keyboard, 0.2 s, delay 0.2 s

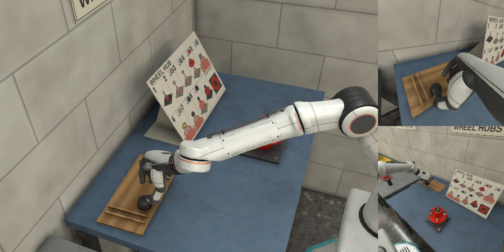R -168 942 823, -37 92 -14, -35 0 94, 34, tips 22 28 161, 22 105 163, 9 62 105, -14 57 94, -31 56 85. Base. Camera 1015, -2 64 77, 100 3 0

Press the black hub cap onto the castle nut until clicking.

> a1 f3 x1
